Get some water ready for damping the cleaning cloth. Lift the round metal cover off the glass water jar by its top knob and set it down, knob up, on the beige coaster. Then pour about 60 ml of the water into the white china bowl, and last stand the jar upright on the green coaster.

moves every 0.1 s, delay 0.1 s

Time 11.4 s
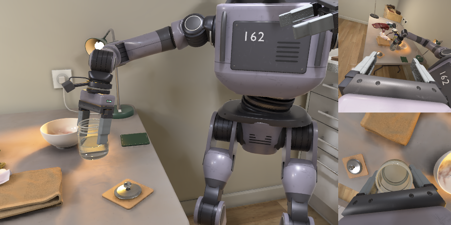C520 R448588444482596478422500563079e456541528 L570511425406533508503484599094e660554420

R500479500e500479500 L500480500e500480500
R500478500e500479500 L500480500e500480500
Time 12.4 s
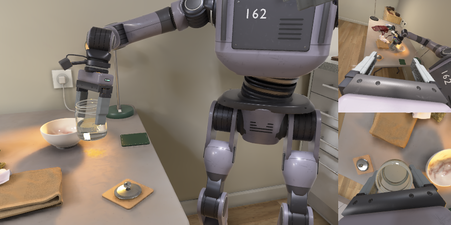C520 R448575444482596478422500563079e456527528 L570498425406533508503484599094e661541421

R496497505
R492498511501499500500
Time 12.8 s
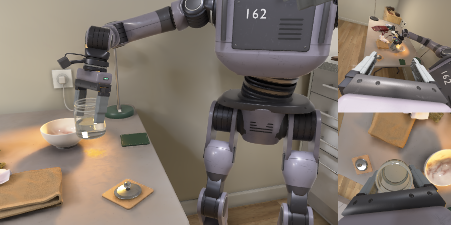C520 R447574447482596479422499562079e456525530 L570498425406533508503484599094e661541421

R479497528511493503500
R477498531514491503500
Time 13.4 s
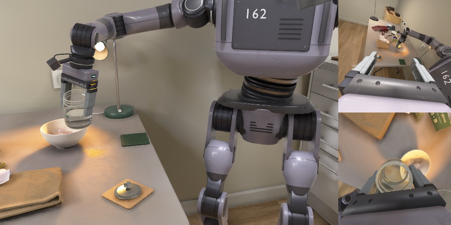C520 R433574465478598502413480544079e455518535 L570498425406533508503484599094e661541421

R476499532515490504500
R476499531515490504500
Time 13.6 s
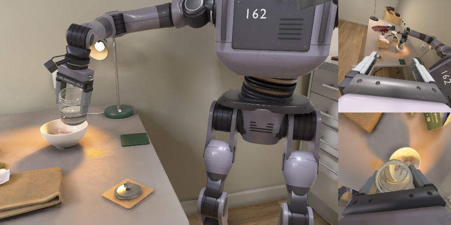C520 R427574472475596511410473535079e454516537 L570498425406533508503484599094e661541421

R476500531515490503500
R475501531515490503500
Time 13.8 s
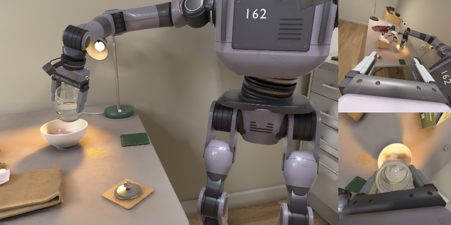C520 R422574478471594519409467525079e455515538 L570498425406533508503484599094e661541421

R476502531515490504500
R477504530515490504500
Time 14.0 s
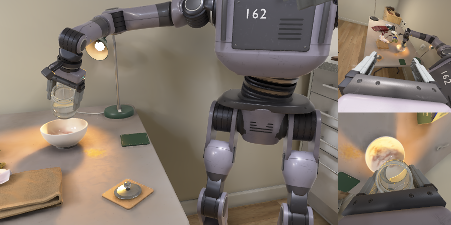C520 R416574485467591527408463514079e455514539 L570498425406533508503484599094e661541421

R477506530515490504500
R478508528514491504500
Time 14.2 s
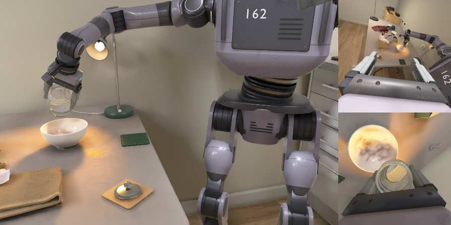C520 R411575492462586534409459502079e455513540 L570498425406533508503484599094e661541421

R480512524512492503500
R484515520510494502500
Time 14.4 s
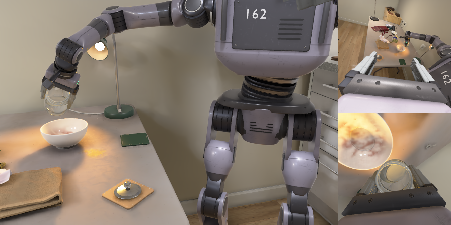C520 R406577498457581540410457491079e455513540 L570498425406533508503484599094e661541421

R490515512506496502500
R495512506503498501500
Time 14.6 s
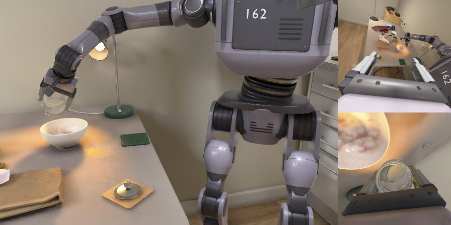C520 R402581502454577544411457484079e455514540 L570498425406533508503484599094e661541421

R499506502
hold
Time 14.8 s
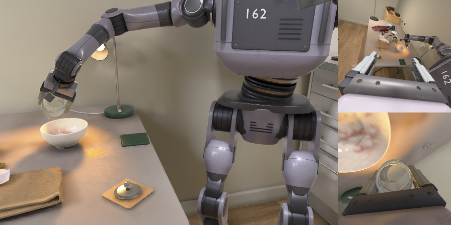C520 R401584504453576545412457481079e455515540 L570498425406533508503484599094e661541421

hold
hold
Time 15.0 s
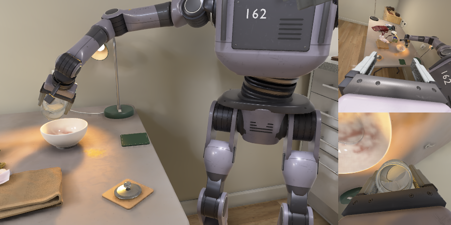C520 R401584504453576545412457481079e455515540 L570498425406533508503484599094e661540421

hold
hold
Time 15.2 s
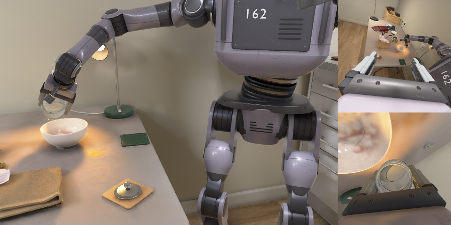C520 R401584504453576545412457481079e455515540 L570498425406533508503484599094e661540421

hold
hold
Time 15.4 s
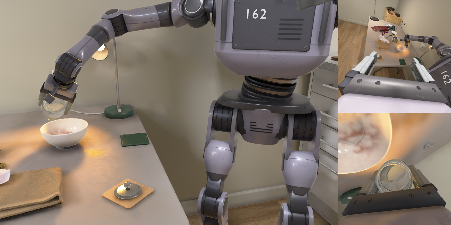C520 R401584504453576545412457481079e455515540 L570498425406533508503484599094e661540421

hold
hold
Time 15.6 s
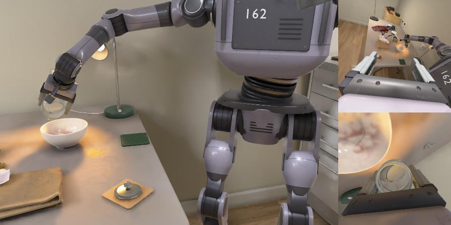C520 R401584504453576545412457481079e455515540 L570498425406533508503484599094e661541421

hold
hold
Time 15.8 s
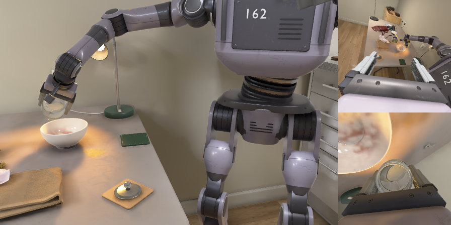C520 R401584504453576545412457481079e455515540 L570498425406533508503484599094e661541421

hold
R501499500504500503500
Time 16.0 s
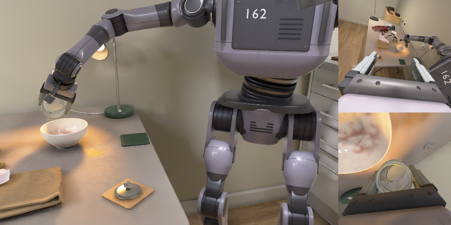C520 R401584504453576545412456481079e455515540 L570498425406533508503484599094e661541421

R501499500507500505500
R501501499509500506500
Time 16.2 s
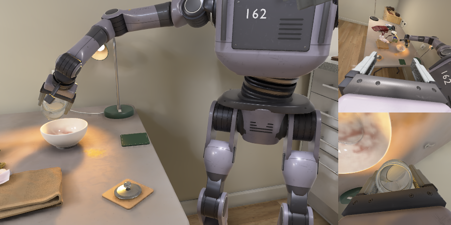C520 R401584504452574547413455480079e455516539 L570498425406533508503484599094e661540421

R499501499510500507500
R500500499511500507500
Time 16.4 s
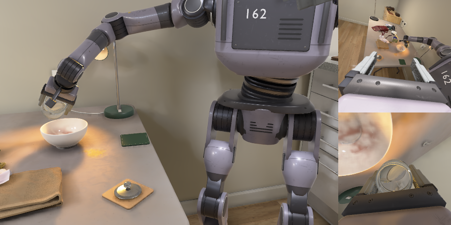C520 R401585504449569551415453477079e455519537 L570498425406533508503484599094e661540421

R500498499511500507500
R501497499508499506500
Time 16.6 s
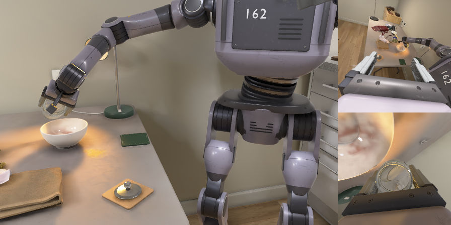C520 R401585504446562557417451474079e456523535 L570498425406533508503484599094e661540421

R501498499505500503500
R501499500503500502500
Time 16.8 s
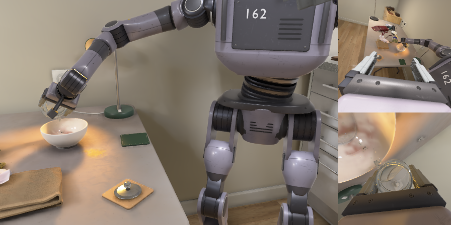C520 R401585504443555560419449470079e456526533 L570498425406533508503484599094e661540421

R500498500503500502500
R500498500503500502500
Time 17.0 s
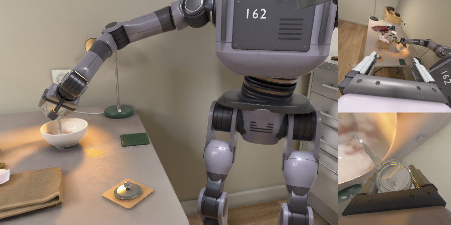C520 R401585504442553562420449469079e456527532 L570498425406533508503484599094e661540421

R500498499503500502500
R501499499503500502500
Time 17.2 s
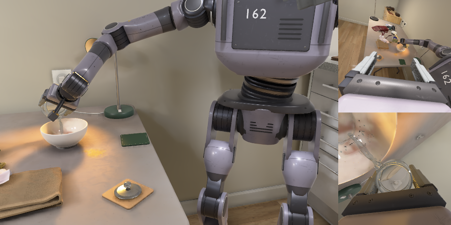C520 R401584504441551563421448468079e456528531 L570498425406533508503484599094e661540421

R501499499503500502500
R501498500503500503500
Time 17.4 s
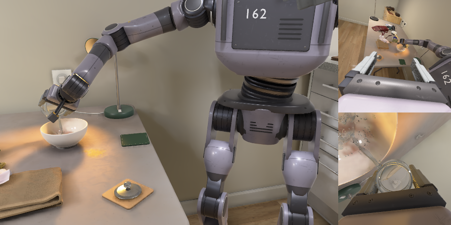C520 R401584504441549564421448467079e457528530 L570498425406533508503484599094e661540421

R500498500503500502500
R500498499504500502500e500501495
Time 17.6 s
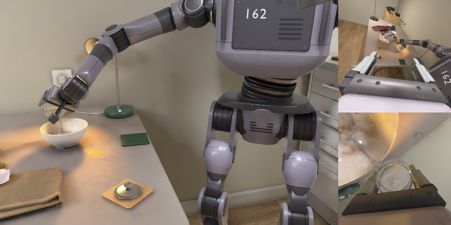C520 R401584504440547565422447466079e457529530 L570498425406533508503484599094e661540421

R501498499504500502500
R501498499503500502500
